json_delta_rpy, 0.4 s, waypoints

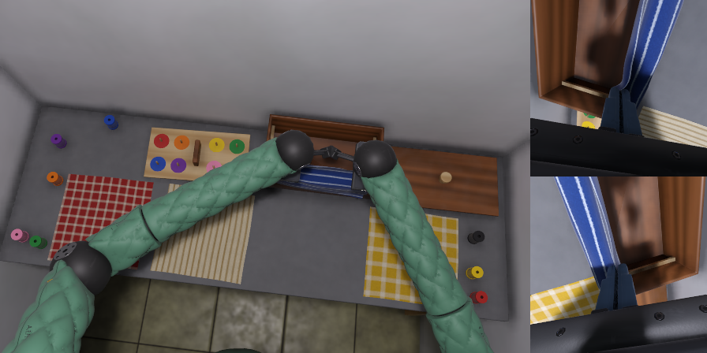R 732 -352 154, 21 -3 -98, 97 -14 21, 2. L 757 -180 153, 20 -3 -98, -97 14 -21, 2. Camera 363 -103 1288, 30 -1 -95, -2 -100 1

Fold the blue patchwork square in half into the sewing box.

{"right": {"position": {"x": 0.8, "y": -0.1, "z": -0.6}, "rotation": {"roll": 0.0, "pitch": 0.1, "yaw": 0.0}, "grip": 0.00}, "left": {"position": {"x": 0.8, "y": -0.2, "z": -0.6}, "rotation": {"roll": 0.0, "pitch": 0.1, "yaw": 0.0}, "grip": 0.00}}
